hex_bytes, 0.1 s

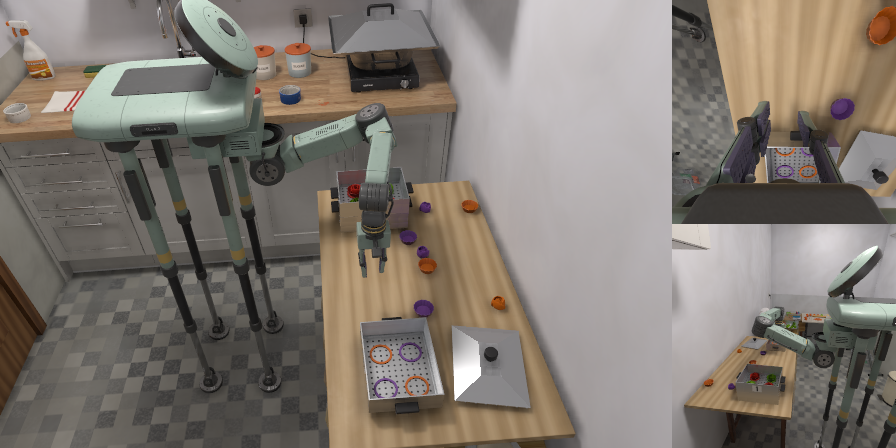R 56 1030 983, -1 100 0, 100 1 6, 36. Base. Camera 1311, -3 66 75, 100 4 0

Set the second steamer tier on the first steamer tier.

6D97C881E800800800B37800800800
